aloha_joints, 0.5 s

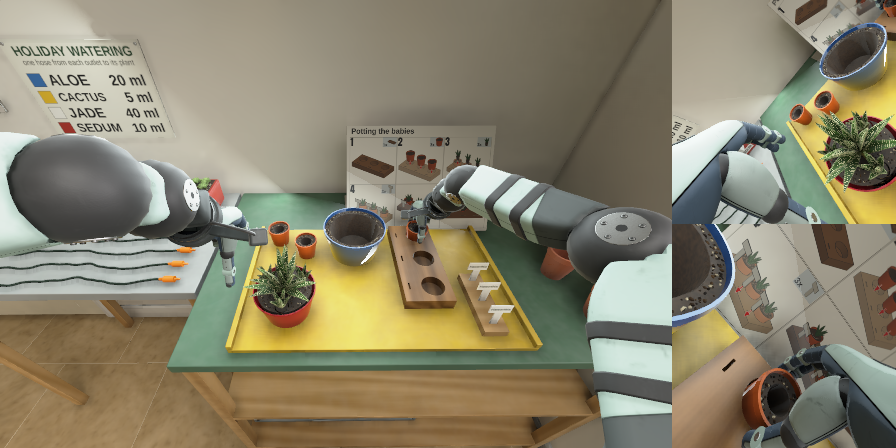R joints 116 26 47 66 43 -8 -41, 680 -253 63, -1 0 -100, 100 -4 -1, 63, tips 13 1 105, 20 77 105, 5 77 106, -8 34 55. L joints 153 32 64 120 70 -14 -5, 449 135 231, 0 0 -100, -100 0 0, 81, tips 13 11 103, 20 -89 104, 5 -89 105, -8 -34 55. Torso joints 627. Base. Camera 140 -5 549, 76 -4 -64, -6 -100 0
[2.678, 0.564, 1.123, 2.089, 1.218, -0.241, -0.091, 1.00, 0.013, 0.011, 0.103, 0.020, -0.089, 0.104, 0.005, -0.089, 0.105, -0.008, -0.034, 0.055, 2.021, 0.458, 0.814, 1.144, 0.746, -0.134, -0.713, 0.79, 0.013, 0.001, 0.105, 0.020, 0.077, 0.105, 0.005, 0.077, 0.106, -0.008, 0.034, 0.055, 0.627, 0.000, 0.000, 0.000]

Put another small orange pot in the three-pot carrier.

[2.678, 0.566, 1.124, 2.090, 1.218, -0.241, -0.090, 1.00, 0.013, 0.010, 0.103, 0.020, -0.089, 0.104, 0.005, -0.090, 0.105, -0.008, -0.034, 0.055, 2.054, 0.452, 0.829, 1.136, 0.780, -0.162, -0.728, 0.79, 0.013, 0.001, 0.105, 0.020, 0.077, 0.105, 0.005, 0.077, 0.106, -0.009, 0.034, 0.055, 0.627, 0.000, 0.000, 0.000]
